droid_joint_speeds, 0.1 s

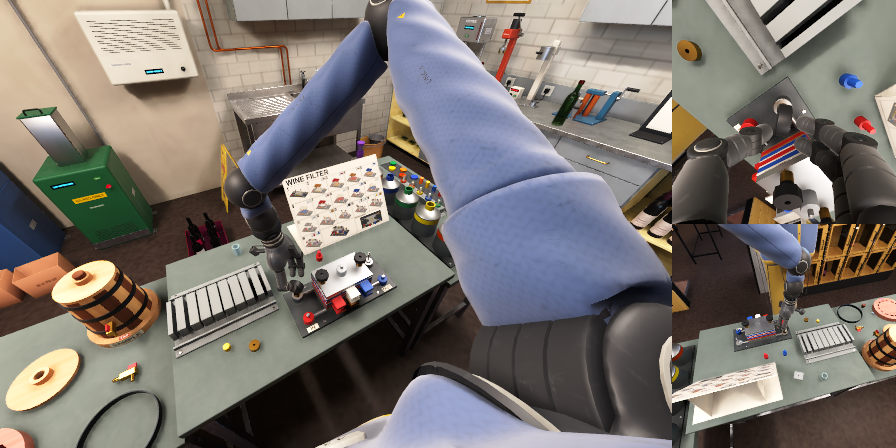R joints 114 22 -134 121 -59 8 -142, 595 -155 124, -9 -16 -98, 79 -61 3, 29, tips 0 -27 177, 15 25 178, -15 25 178. Torso joints 794. Base. Camera 130 -45 776, 64 -36 -67, -49 -87 0

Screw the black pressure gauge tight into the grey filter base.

[-0.27, 0.10, 0.22, -0.07, -0.23, -0.15, 0.31, 0.85, 0.000, 0.026, 0.000, 0.000, -0.022, -0.001, 0.000, -0.024, 0.000, -0.003, 0.000, 0.000, 0.00]
